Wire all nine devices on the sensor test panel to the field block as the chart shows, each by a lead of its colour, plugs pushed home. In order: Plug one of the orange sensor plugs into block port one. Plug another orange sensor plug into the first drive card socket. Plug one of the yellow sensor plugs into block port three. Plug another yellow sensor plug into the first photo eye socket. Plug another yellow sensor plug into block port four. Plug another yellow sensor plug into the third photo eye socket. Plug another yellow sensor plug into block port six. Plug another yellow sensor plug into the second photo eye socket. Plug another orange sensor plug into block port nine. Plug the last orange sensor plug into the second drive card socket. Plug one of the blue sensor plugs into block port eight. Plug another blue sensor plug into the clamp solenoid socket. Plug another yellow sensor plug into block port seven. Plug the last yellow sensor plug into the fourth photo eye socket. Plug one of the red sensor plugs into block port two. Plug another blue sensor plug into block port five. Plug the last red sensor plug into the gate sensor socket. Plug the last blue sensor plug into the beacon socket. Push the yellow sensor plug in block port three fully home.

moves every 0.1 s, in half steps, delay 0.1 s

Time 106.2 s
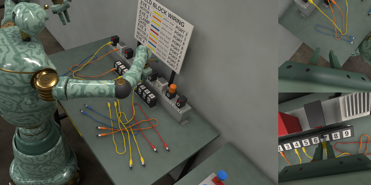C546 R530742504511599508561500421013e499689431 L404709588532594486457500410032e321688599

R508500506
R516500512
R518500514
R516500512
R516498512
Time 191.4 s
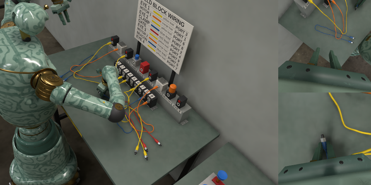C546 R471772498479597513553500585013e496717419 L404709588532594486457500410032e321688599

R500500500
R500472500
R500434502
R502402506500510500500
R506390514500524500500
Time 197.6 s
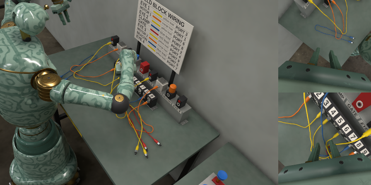C546 R502741501496597524598500518032e498698414 L404709588532594485457500410032e321688599

R512518406500408500500
R512516404498408500500
R510516406498410500500
R510516406498410500500
R512518404498408500500
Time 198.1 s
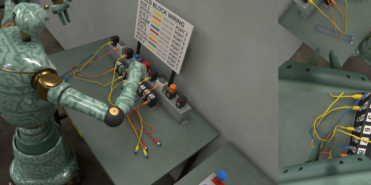C546 R506746474478597511545500589032e494701400 L404709588532594485457500410032e321688599

R514516404498408500500
R514516404498408500500
R512516406500408500500
R512516404500408500500
R512516404498408500500
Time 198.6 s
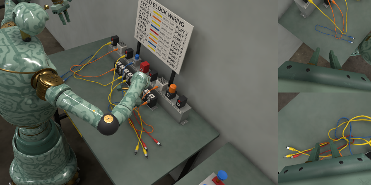C546 R510750450478597492463499593032e488702389 L404709589532594485457500410032e321688599

R512516406498410500500
R512514410498412500500
R510512422498424500500
R508510438498440500500
R506504466500464500500
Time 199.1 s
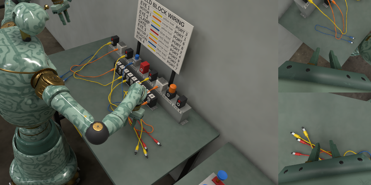C546 R513755426491597478408500538032e479699376 L404709588532594485457500410032e321688599

R502500488
hold
hold
hold
B500492500
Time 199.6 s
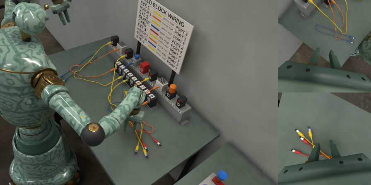C546 R514755421494597477403500523032e476697374 L404709588531594485457500410032e321688599

B501479500
B501468500
B501464500
B501468501
B501479501
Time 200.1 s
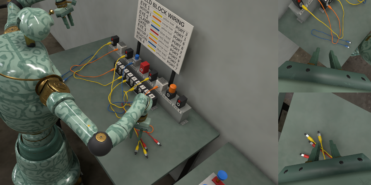C546 R523756410494597477403500523032e484697364 L414709577531594486457500410032e329688589

hold
hold
hold
hold
hold
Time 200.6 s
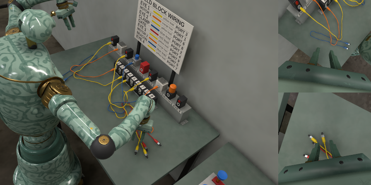C546 R525755408494597477403500523032e487697361 L415709575532594486457500410032e332688585

hold
hold
R502508498
R506518494
R506530494
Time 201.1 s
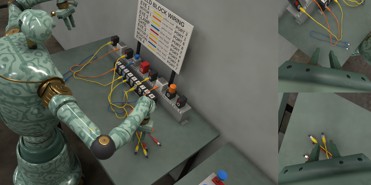C546 R526757408494597477403500523032e488697361 L415709575532594486457500410032e332688585

R504540494
R504548496
R504548498
R502544498
R500534498
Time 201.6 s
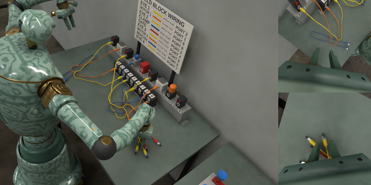C546 R527768407494597477403500523032e488699362 L415709575532594486457500410032e332688585

R498522500
R498514500
hold
hold
hold
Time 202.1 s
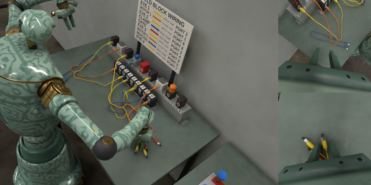C546 R527773407494597477403500523032e489701362 L415709575532594486457500410032e332688585

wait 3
R500498498
hold
hold
R500500500
R500500500498500500468
hold
R500500500500500500500
hold
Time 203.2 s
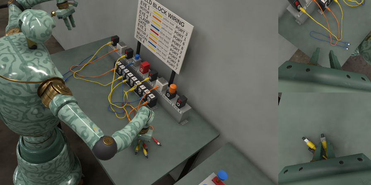C546 R527773407494597476403500523013e489701362 L415709575532594486457500410032e332688585

R500494500
R498464500
R498430504500506500500
R494408520500528500500
R490408540500554500500
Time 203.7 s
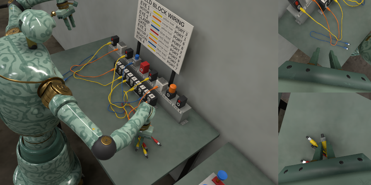C546 R527763408494597477404500527013e488699361 L415709575532594486457500410032e332688585

R488438556500574500500
R486472564500586500500
R484490566500590500500
R484492568500592500500
R486492568502590500500
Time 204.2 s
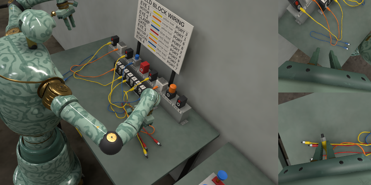C546 R523751423480597486446501584013e494701368 L415709575531594486457500410032e332688585

R486492568502592498500
R486494566502592498500
R486494566500592500500
R486494566502590500500e508494512
R486492568502590498500
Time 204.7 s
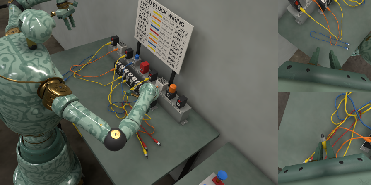C546 R519750441477597506528501596013e498702373 L415709575532594486457500410032e332688585

R486492566502590498500
R486492566502592500500
R486492566502592500500
R486492566500592500500
R486490566500590498500
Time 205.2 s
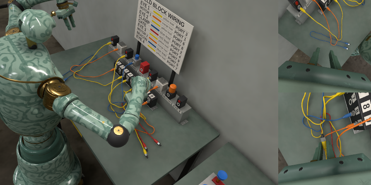C546 R515748459490597521591500542013e500702377 L415709575531594486457500410032e332688585

R484488564500590498500
R482486562502592500500
R482486562502590500500
R486492564502590500500
R490508566500590500500
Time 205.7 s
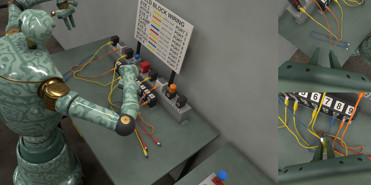C546 R511745477509597521592500461013e506701390 L415709575531594486457500410032e332688585

R506548564500574500500
R520582558502554498500
R524586540502530500500
R520568522502512500500
R514544510
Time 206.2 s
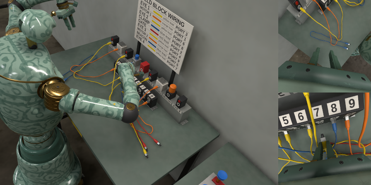C546 R514759491518597513562499422013e510705410 L415709575531594486457500409032e332688585

R508524504
R504510500
hold
hold
hold
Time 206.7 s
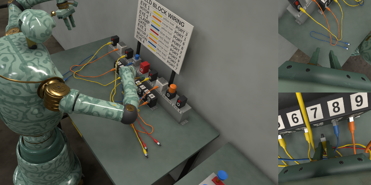C546 R516765492518597514561500421013e509709411 L415709575532594486457500410032e332688585

hold
R512498510
R526496518500500498500
R524496518
R518498512
R516498512
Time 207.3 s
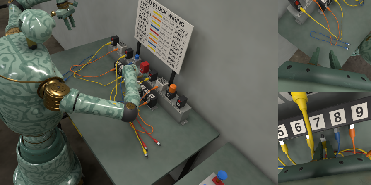C546 R520765495519597514561499421013e509709414 L415709575531594486457500409032e332688585

R516498514
R512500508
R508500504
hold
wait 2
R512500508
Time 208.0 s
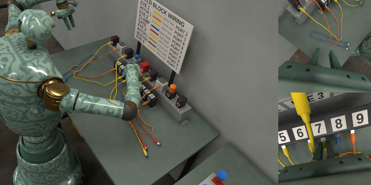C546 R522765497518597514561499421013e509709417 L415709575532594486457500410032e332688585

R518498514502498500500
hold
hold
R506500504502500496500
R502500502
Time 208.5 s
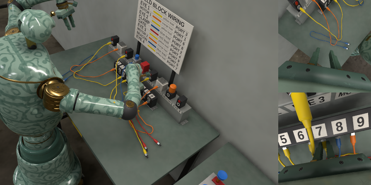C546 R523765498517598513562500421013e509709418 L415709575532594486457501410032e332688585

R500500500
hold
hold
R500498502500500500519
hold
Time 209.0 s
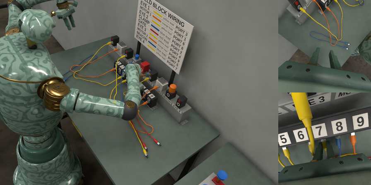C546 R523765498518597514562500421013e509709417 L415709575532594486457500409032e332688585

hold
hold
R496494498
R486470490
R476440480502502500500
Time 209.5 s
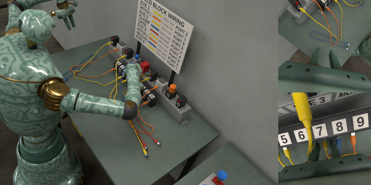C546 R523764498518597514562500421032e509709417 L415709575532594486457500410032e332688585

R466412464502506500500
R464400444500514500500
R482422414500536500500
R507460388500560502500
R527498374500574502500
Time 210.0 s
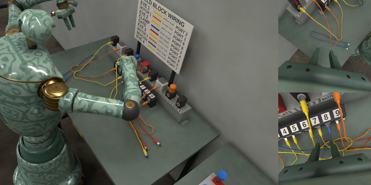C546 R516744485521597513551500414032e510697405 L415709575532594485457500410032e332688585

R539520372498580502500
R541526370498582502500
R539522368498582500500
R535516364498582500500
R531510364500580500500
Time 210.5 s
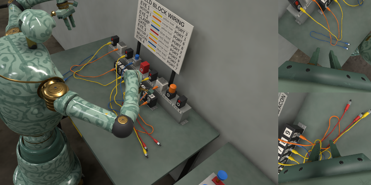C546 R526748452523597496481501402032e503694381 L415709575532594485457500410032e332688585

R529508364500580500500
R529510364498580500500
R529518366498580500500
R527532376498574500500
R518550410498554500500
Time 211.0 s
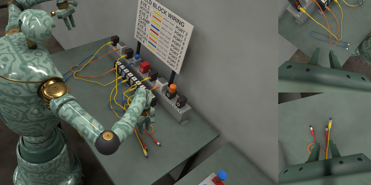C546 R534751416515597482420501440032e490695363 L415709575532594485457500410032e332688585

R510562446498530500500
R504542478498512500500
R500514494
R500500498500500498500
hold
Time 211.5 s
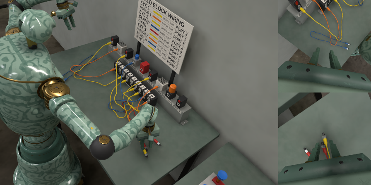C546 R537762403508597477407500464032e487696360 L415709575532594486457500410032e332688585

hold
hold
R500504494500498502490
R502510486
R504518484500498500500
R504522484500496500500
